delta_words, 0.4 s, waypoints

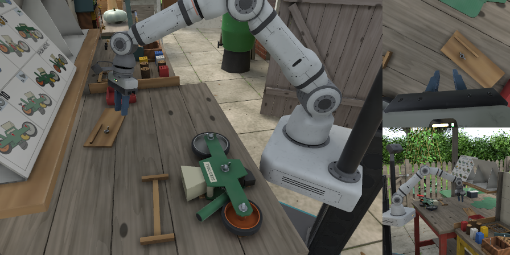R -243 450 752, -16 97 -16, -69 1 72, 32. Base. Camera 568, 0 57 82, 100 0 0

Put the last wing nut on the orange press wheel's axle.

R left 60 down 35 away 30 tipnear 2 ccw 8 tipleft 1 B500500500
